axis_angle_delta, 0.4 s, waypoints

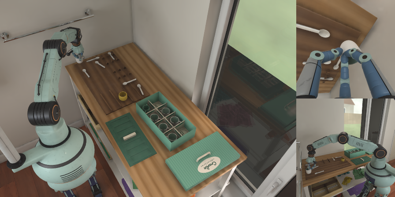R 604 -370 101, 21 -1 -98, 97 -10 21, 1, tips 0 -15 146, 5 0 146, -4 0 146. Base. Camera -956 -32 1274, 58 -35 -73, -52 -85 0

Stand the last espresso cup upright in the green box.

position: -14.9 -4.6 2.7; rotation: 0.00 0.02 -1.00 20.4; gripper: 1.5; thumb: 0.0 1.7 -0.9; index: -2.5 -1.1 -1.9; middle: 2.4 -1.1 -1.9
